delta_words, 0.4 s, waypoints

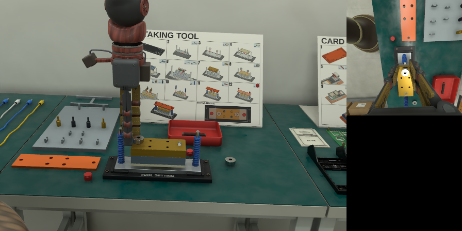R -86 345 707, 1 100 1, 0 -1 100, 31. Camera 1246, 2 39 92, 100 -4 0

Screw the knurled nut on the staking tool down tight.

R right 40 near 1 tipaway 0
